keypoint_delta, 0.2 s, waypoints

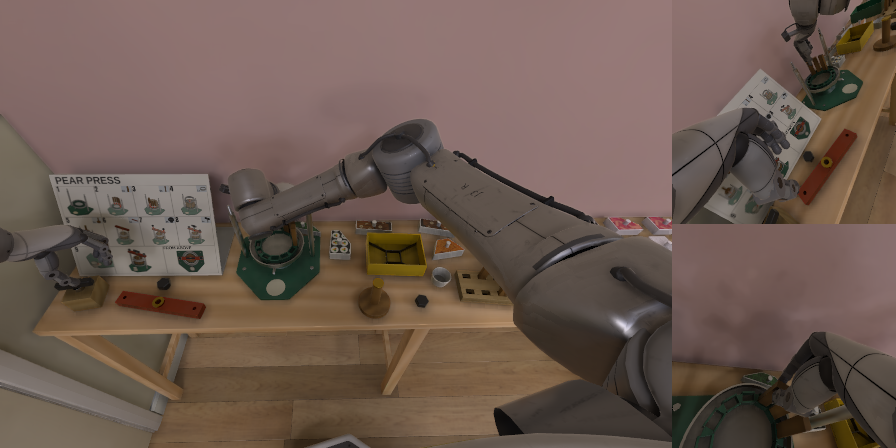R -143 615 583, 0 100 6, 49 -5 87, 1, tips 16 37 134, 17 60 135, 7 48 68, -11 47 60. L -528 540 348, 0 100 0, -48 0 -87, 48, tips 13 -18 134, 24 -83 136, 6 -83 135, -11 -84 131. Base. Head -15 48. Camera 1597, 0 75 67, 100 0 0

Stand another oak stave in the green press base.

R499500500504500504499501496t500500500i500500500m500499500r500499500 L501500500496500497501500504t500500500i500500500m500500500r500499500 B500500500 E501500
